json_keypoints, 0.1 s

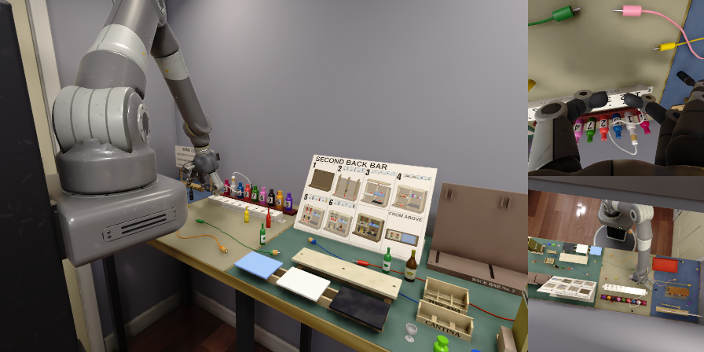R 533 347 943, 23 8 -97, 8 99 10, 24, tips 0 -25 158, 30 125 157, 0 23 160, -30 122 159. Base. Camera -106 -501 1275, 73 64 -25, 66 -75 1
{"arm": {"points": [504.6, 336.9, 1059.7, 531.0, 325.0, 941.1, 534.3, 368.6, 945.7], "thumb": [0.0, -24.5, 157.5], "index": [30.3, 124.8, 156.9], "middle": [0.0, 22.7, 160.1], "ring": [-30.3, 122.4, 159.1]}, "base": [0.0, 0.0, 0.000]}

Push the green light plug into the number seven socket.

{"arm": {"points": [504.4, 329.9, 1060.5, 516.8, 317.7, 939.7, 526.0, 360.5, 944.4], "thumb": [0.0, -24.6, 157.5], "index": [30.3, 124.7, 157.0], "middle": [0.0, 22.8, 160.1], "ring": [-30.3, 125.0, 156.7]}}
